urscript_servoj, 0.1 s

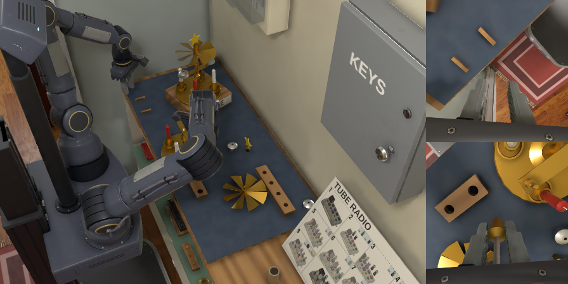R joints 6 50 51 98 -55 75 -81, 434 -26 124, -1 0 -100, 53 85 -1, 21. L joints 18 0 -10 121 -23 52 -64, 295 380 137, -1 0 -100, -76 -65 0, 27. Torso joints 499. Base. Camera 34 -1103 1386, 26 64 -73, 92 -40 -3
servoj([0.1058, 0.8674, 0.8963, 1.7020, -0.9531, 1.3037, -1.4212]) # right
rq_move(207) # right
servoj([0.3129, -0.0074, -0.1744, 2.1147, -0.3991, 0.9083, -1.1255]) # left
rq_move(193) # left
set_torso([0.499])
set_base([0.000, 0.000, 0.0000])

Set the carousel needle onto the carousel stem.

servoj([0.0426, 0.9234, 0.9469, 1.6091, -0.9696, 1.3930, -1.6286]) # right
rq_move(226) # right
servoj([0.3124, -0.0093, -0.1739, 2.1129, -0.3979, 0.9125, -1.1265]) # left
set_torso([0.498])
